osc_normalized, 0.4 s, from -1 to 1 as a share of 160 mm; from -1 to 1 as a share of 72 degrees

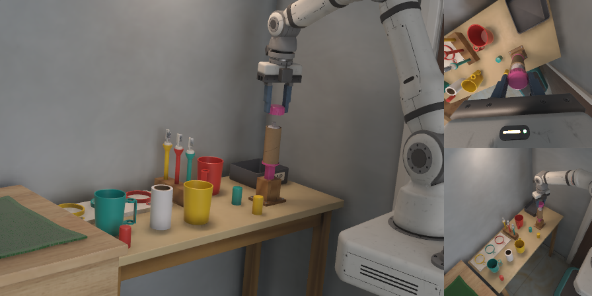R 590 -121 264, 1 0 -100, -43 -90 0, 43. Base. Camera -601 1440 645, 64 -73 -25, -74 -67 7

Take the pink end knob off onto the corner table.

[-0.011, -0.022, 0.000, 0.000, 0.000, -0.003, 0.40, 0.000, 0.000, 0.000]
